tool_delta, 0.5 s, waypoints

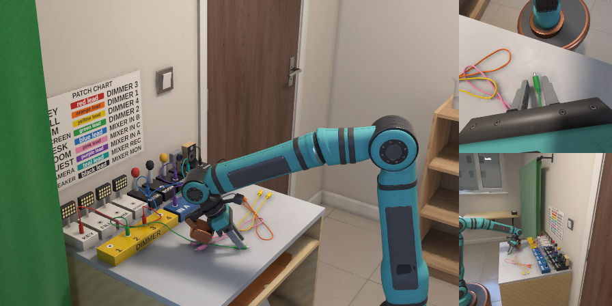R 46 920 1386, 56 83 0, 0 0 -100, 26. Camera 949, 1 41 91, 100 -2 0

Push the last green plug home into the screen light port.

R492500511500500500500
